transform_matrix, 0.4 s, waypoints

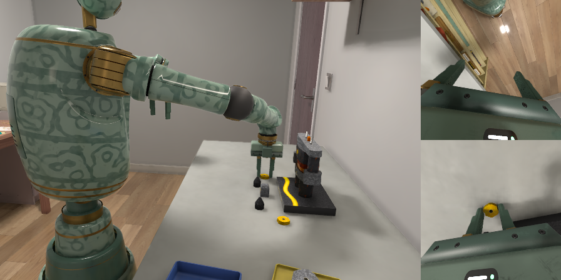R 597 -229 17, 1 0 -100, 77 -64 0, 33. L 382 220 183, 0 0 -100, -15 99 0, 110. Base. Camera -141 -972 422, 53 80 -26, 84 -55 2
right matrix: 0.642 0.767 0.007 0.597 0.767 -0.642 0.003 -0.229 0.007 0.004 -1.000 0.017; gripper: 0.033
left matrix: -0.989 -0.148 0.003 0.382 -0.148 0.989 -0.003 0.220 -0.003 -0.003 -1.000 0.183; gripper: 0.110
base: 0.000 0.000 0.000

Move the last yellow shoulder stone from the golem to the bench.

right matrix: 0.641 0.768 0.008 0.596 0.768 -0.641 0.002 -0.229 0.007 0.005 -1.000 0.015; gripper: 0.047
left matrix: -0.989 -0.148 0.003 0.382 -0.148 0.989 -0.002 0.220 -0.003 -0.003 -1.000 0.183
